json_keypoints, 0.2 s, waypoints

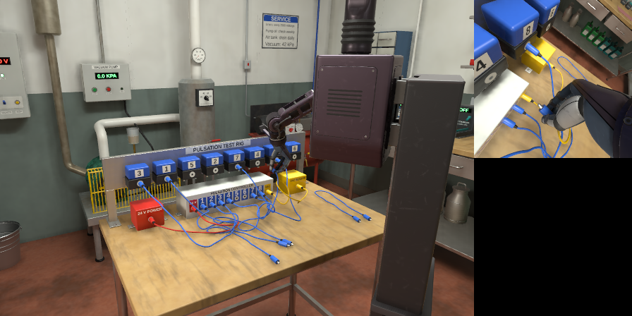R 410 -417 984, 30 25 -92, -50 -78 -37, 8, tips 14 26 105, 17 47 106, 4 47 106, -10 41 101, -23 41 92. Base. Camera -117 777 1414, 49 -83 -28, -86 -51 0
{"arm": {"points": [374.7, -446.9, 1094.4, 417.5, -406.2, 989.0, 403.1, -428.4, 978.4], "thumb": [14.0, 26.2, 105.1], "index": [17.0, 47.3, 106.0], "middle": [3.8, 47.3, 105.5], "ring": [-10.4, 40.6, 101.4], "little": [-23.2, 40.6, 91.6]}, "base": [0.0, 0.0, 0.000]}

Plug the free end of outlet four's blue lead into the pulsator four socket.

{"arm": {"points": [393.6, -455.3, 1094.6, 433.1, -416.6, 987.6, 423.9, -432.8, 980.3], "thumb": [14.8, 47.6, 97.1], "index": [16.5, 34.1, 100.8], "middle": [4.0, 41.3, 102.6], "ring": [-9.8, 39.3, 100.7], "little": [-23.3, 40.5, 91.6]}}
